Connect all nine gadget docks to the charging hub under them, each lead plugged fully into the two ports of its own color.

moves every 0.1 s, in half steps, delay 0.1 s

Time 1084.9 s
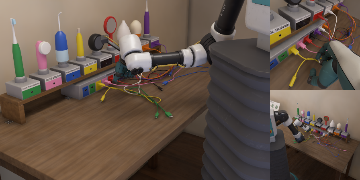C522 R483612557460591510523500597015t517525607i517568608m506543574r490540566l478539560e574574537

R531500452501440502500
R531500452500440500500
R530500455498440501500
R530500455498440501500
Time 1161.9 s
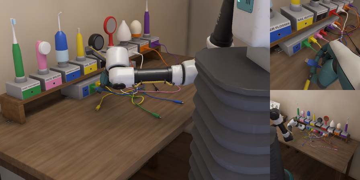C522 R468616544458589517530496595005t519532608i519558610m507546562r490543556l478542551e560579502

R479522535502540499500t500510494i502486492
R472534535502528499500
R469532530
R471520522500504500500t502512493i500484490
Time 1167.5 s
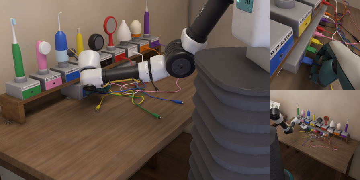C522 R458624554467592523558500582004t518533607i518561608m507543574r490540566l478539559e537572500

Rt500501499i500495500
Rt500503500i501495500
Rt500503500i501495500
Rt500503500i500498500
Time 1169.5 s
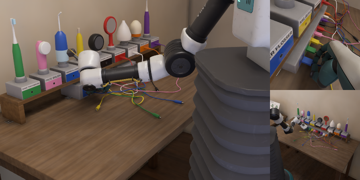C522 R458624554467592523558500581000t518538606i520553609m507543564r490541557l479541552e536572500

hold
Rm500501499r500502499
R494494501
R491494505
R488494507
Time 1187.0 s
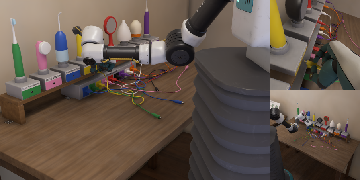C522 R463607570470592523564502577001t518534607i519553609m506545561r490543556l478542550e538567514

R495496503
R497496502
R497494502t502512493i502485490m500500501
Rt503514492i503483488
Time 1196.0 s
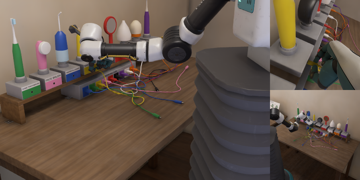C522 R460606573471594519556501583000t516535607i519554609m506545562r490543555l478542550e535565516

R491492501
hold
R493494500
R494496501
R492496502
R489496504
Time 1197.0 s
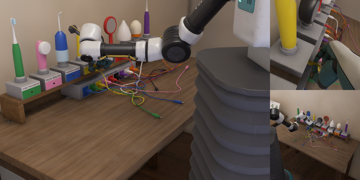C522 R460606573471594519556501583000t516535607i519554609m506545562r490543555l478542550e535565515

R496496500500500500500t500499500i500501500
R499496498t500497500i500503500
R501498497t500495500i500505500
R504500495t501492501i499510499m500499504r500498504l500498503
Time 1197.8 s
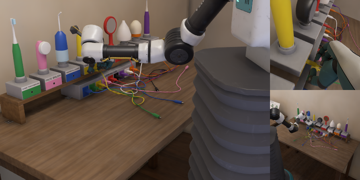C522 R461607572469592522557500582012t517527607i518565608m506543570r490541561l478540555e538566516

R515498487509502511500t500505500
R510498490506502510500t500504500i501495500
Ri500495500
R502498496i500495500
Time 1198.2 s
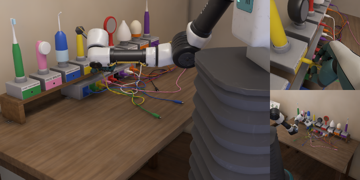C522 R463607570462588527558500582003t518533607i519559608m506543574r490540566l479539559e544569515

Rt500502500i500495500
Rt500503500i501495500
R498496501t500504500i500498500
R497496502t500504500i500501500
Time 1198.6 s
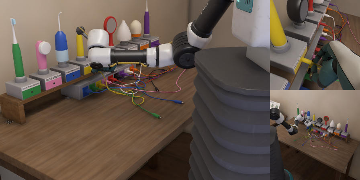C522 R463607570462588527558500582000t518536607i519553608m506543575r490540566l479539560e544569515

R494496501t500503500
R496496500t501501498i501496498m500500499
Rt501502498i501494498m500500497r500501498l500501498
Rr500500497
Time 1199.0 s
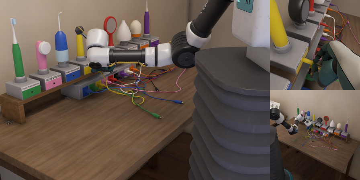C522 R462607570462588527558500582000t518538606i519554608m506543574r490540566l479539560e543569515

R497496499t500503498i501494497m500500497l501500497
Rt500504498i501494497m500500497r500500497l501501498
Rt500505497i501493496m500500497r500500497l501501498
Ri501495497r500500498
R499496498t500500499i500501499m500500501r500500501l500499501
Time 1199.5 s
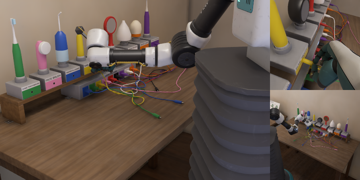C522 R462607570462588527558500581000t517537606i519553608m507543569r490540561l479540555e543569515

R501496497t500495501i499508500m500499503r500500502l500499503
Rt500493502i499510500m500499504l500499504
R503496498t500493501i499511500m500500502r500500502l500500502
R507496496t500497500i499505500m500500502r500500502l500500502
R512486493m500501502r500500502
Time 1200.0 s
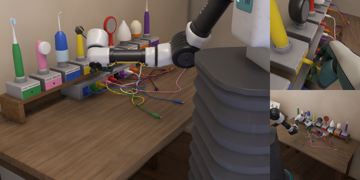C522 R462606570462588527558500582006t517531607i518562608m507543573r490540564l479539559e544569515

R516470488i500499500r500500502
R526452480500496500500
R540438472500490500500
R544444472500478500500t500497500i500503500
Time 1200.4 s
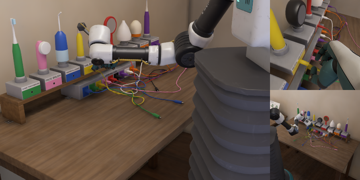C522 R465602568461588526557500582008t517530607i518564608m507543574r490540566l478539560e547569517

R535468477500460500500
R523494484500450500500
R515506489500448500500
R509508492501454502500
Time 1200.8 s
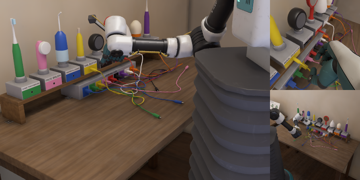C522 R472595563456588517536500593012t517528607i518567608m507544574r490540566l478539560e564566529

R505506493501464502500
R503502494498478501500
hold
R499498498500496500500
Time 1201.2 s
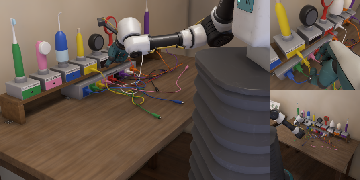C522 R473597562453588505510500599012t517528607i518567608m507544574r490540566l478539560e574556540

hold
R499498498
B500500499
B498496490
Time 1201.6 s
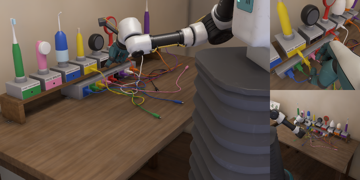C522 R473597562452588504509500600012t517528607i518567608m507544574r490540566l478539560e575556540

B495491473
B491485456
B488482444
B488480441
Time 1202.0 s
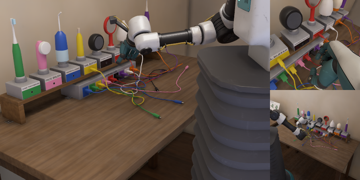C522 R487597576453588509519500598012t517528607i518567608m507544574r490540566l478539560e584556543

B489481444
B491486456
B494492473
hold
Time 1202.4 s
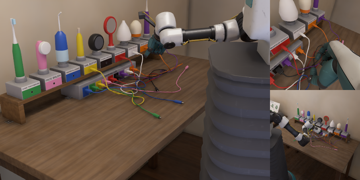C522 R517597596455588516534501594012t517528607i518567608m507544574r490540566l478539560e609556549

hold
hold
hold
hold
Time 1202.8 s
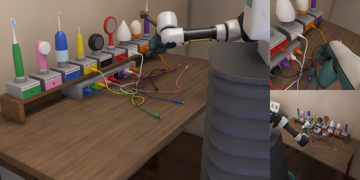C522 R515597595455588516534500594012t517528607i518567608m507544574r490540566l478539560e608556549

hold
hold
hold
hold
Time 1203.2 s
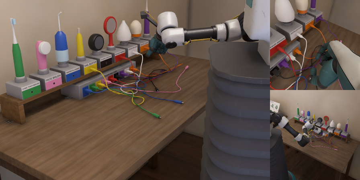C522 R516597596455588516534500594012t517528607i518567608m507544574r490540566l478539560e609556549

hold
hold
R494502497500488500500
R487504496500472500500
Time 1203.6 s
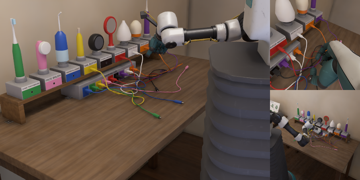C522 R516597596455588516533500594012t517528607i518567608m507544574r490540566l478539560e609556549

R479508493501458501500
R473510493501450501500
R473514493499446501500
R473512490499444501500
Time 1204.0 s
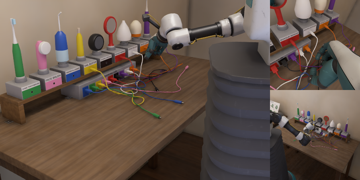C522 R511600594452588500499500600012t517528607i518567608m507544574r490540566l478539560e613547555

R476514487500442503500
R477514486500442503500
R482514484499442501500
R485512484500444500500
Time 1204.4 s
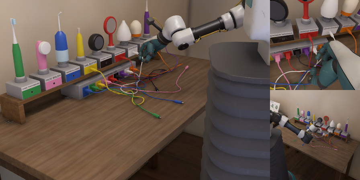C522 R506604591455587480460501591012t517528607i518567608m507544574r490540566l478539560e614540559

R489510486500448500500
R490510487500452503500
R494508489500456503500
R499508490500460500500
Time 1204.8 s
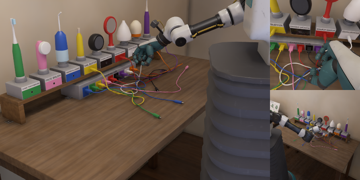C522 R505606588463587467434500575012t517528607i518567608m507544574r490540566l478539560e613539561

R500508492500462500500
R501508490500462500500
R506508489500460500500
R510506487500458500500
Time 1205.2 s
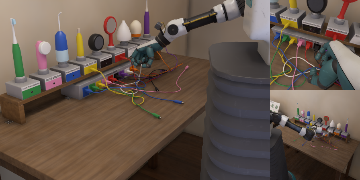C522 R506608587472586458416500555012t517528607i518567608m507544574r490540566l478539560e609536563

R518508487500454500500
R527510487500448500500
R535512488497444500500
R544512488497442500500
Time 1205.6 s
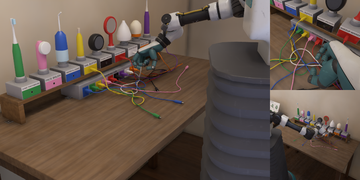C522 R512611585490586450402500520012t517528607i518567608m507544574r490540566l478539560e601539563

R550520488500444500500
R548528489500448500500
R535536490500464500500
R518542493500480500500
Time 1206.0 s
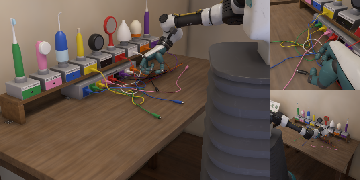C522 R520616584506586449401500489012t517528607i518567608m507544574r490540566l478539560e594543561

R506530494
R500512494
hold
hold
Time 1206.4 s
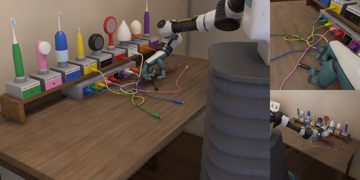C522 R522622583508586449401500483012t517528607i518567608m507544574r490540566l478539560e588548558

R501496499
hold
R501500493500498500500
R504510476499488499500
R507520462499480499500
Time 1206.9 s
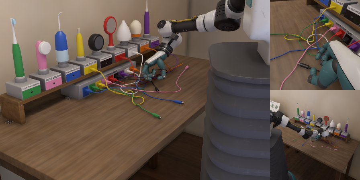C522 R522623582510586449402500480012t517528607i518567608m507544574r490540566l478539560e587549557

R505526462500480500500
R504528473500486500500
R503526486
R503520494
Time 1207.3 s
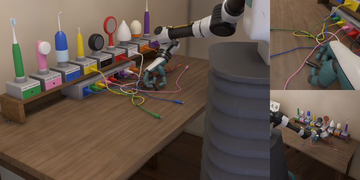C522 R523628577515585450404500471012t517528607i518567608m507544574r490540566l478539560e583552555

hold
R500500497
hold
Ri499500500
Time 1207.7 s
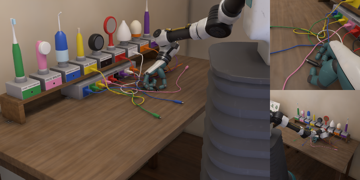C522 R523631577515585450405500470013t518527606i518567608m507544574r490540566l478539560e579553553

Rt499502500i500498500
Rt499505500i500495500
hold
Ri500495500
R501496496i500495500
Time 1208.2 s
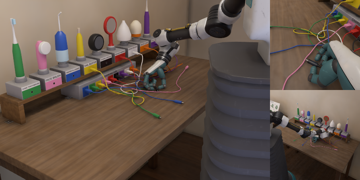C522 R523631577515585450405500470007t518531606i518563607m507544574r490540566l478539560e579553553

hold
R501498496t500497500i501495500
Ri501495500
hold
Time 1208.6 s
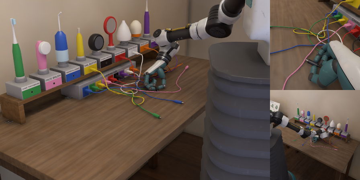C522 R523631577515585450404500470004t518532606i519557608m507544574r490540566l478539560e579553553

Ri500496500
Rt499500500i499500500
Rt499504499i500497498m500500499r500500499l501500499
Rt500508497i501495496m500500497r500500497l501500497
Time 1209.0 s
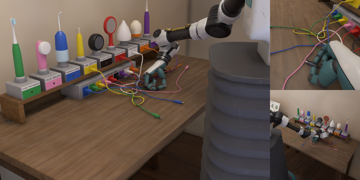C522 R523631577515585450404500470004t518530606i519554607m507544574r490540566l479539560e579553553

Rt501509497i502492496
Rt500506497m500500497r500500497
R500498494t500506497i501491495m500500497r500500497l501500497
Rt500507497i501490494m500500497
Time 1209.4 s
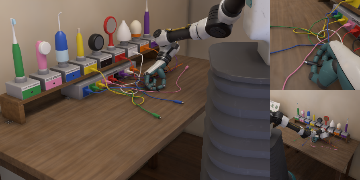C522 R523631577515585450404500470000t518534606i520555608m507544571r490540562l479539557e579553553

Rt500506497m500500497r500500497
R501498496m500500497r500500497l500500498
Rm500500497l500500498
hold
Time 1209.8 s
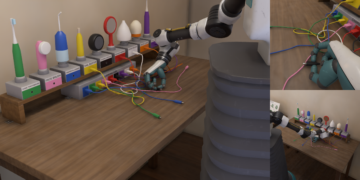C522 R523631577515585450404500470000t518534606i527554608m507544567r490540559l479539554e579553553

Rt502507496i494490494m500500497r500501498l500501498
hold
hold
Rt501509495i495490494m500501498r499501499l500501499
